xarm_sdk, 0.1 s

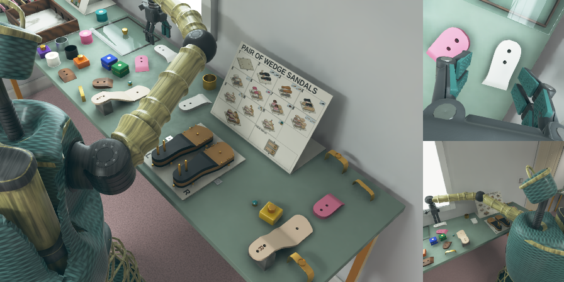R 959 -202 96, -1 1 -100, 74 -68 -1, 77. Base. Camera -737 -565 1138, 71 5 -70, 8 -100 0
arm.set_servo_cartesian([958.6, -201.5, 95.6, -179.2, 0.3, 47.3])
arm.set_gripper_position(584)
base.move(0.0, 0.0, 0.0)

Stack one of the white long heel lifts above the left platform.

arm.set_servo_cartesian([985.1, -204.9, 74.1, -180.2, -0.2, 46.6])
base.move(0.1, 0.0, 0.0)
